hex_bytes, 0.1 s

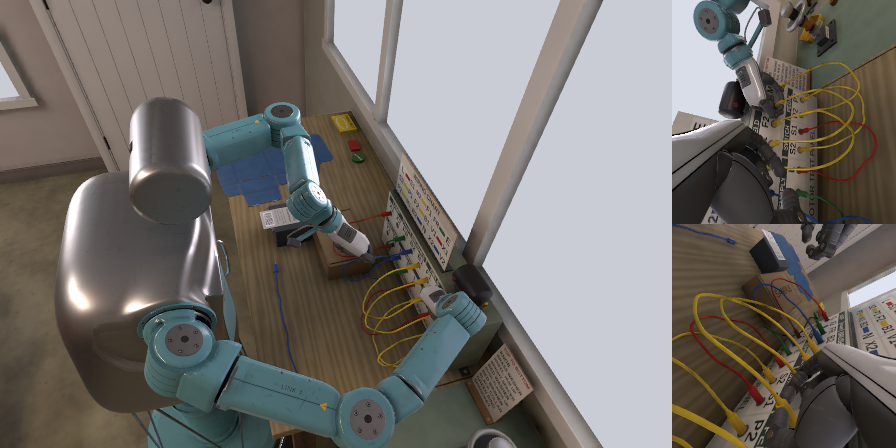R 268 897 543, 27 96 9, -31 0 95, 1, tips 18 35 105, 19 57 108, 7 45 63. L 75 828 670, 18 93 32, -88 0 47, 7, tips 18 -31 106, 18 -63 107, 6 -43 74. Base. Camera 1800, 2 73 69, 100 -3 0

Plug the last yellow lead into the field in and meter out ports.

800800800800800800FE6800800800800800800800800800800800800800800800ECF800800800800800800800800800800800800
